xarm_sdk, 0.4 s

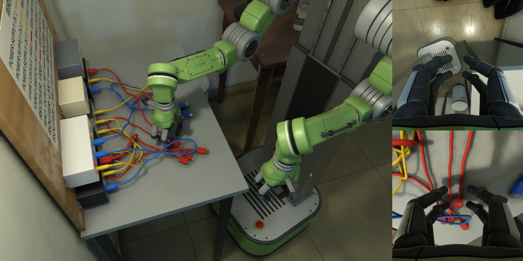R 421 -146 32, 0 0 -100, -89 -45 0, 34, tips 18 -25 146, 18 25 146, -18 25 147, -18 -25 147. L 278 198 51, 0 -1 -100, 94 -35 0, 20, tips 18 18 147, 18 -18 147, -18 -18 147, -18 18 147. Base. Camera 686 432 841, -34 -53 -78, -84 54 0
right.set_servo_cartesian([421.2, -145.6, 31.9, 180.0, -0.1, -63.1])
right.set_gripper_position(230)
right.move_thumb(18.2, -25.1, 146.3)
right.move_index(18.4, 25.0, 146.5)
right.move_middle(-18.4, 25.0, 146.7)
right.move_ring(-18.4, -24.8, 146.7)
left.set_servo_cartesian([277.8, 198.0, 50.6, 179.7, 0.2, 69.3])
left.set_gripper_position(133)
left.move_thumb(18.4, 18.1, 146.7)
left.move_index(18.4, -17.6, 146.7)
left.move_middle(-18.4, -17.8, 146.7)
left.move_ring(-18.4, 17.7, 146.6)
base.move(0.0, 0.0, 0.0)

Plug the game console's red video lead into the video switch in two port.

right.set_servo_cartesian([422.0, -146.7, 13.0, 179.9, 0.0, -61.3])
right.set_gripper_position(233)
right.move_thumb(18.2, -25.2, 146.3)
right.move_index(18.4, 24.9, 146.4)
right.move_middle(-18.4, 25.5, 146.6)
right.move_ring(-18.4, -25.0, 146.6)
left.set_servo_cartesian([277.7, 198.0, 50.6, 179.8, 0.2, 69.3])
left.set_gripper_position(134)
left.move_thumb(18.4, 17.5, 146.7)
left.move_index(18.4, -18.3, 147.2)
left.move_middle(-18.4, -17.4, 147.1)
left.move_ring(-18.4, 18.3, 147.0)
base.move(0.2, -0.1, 0.0)
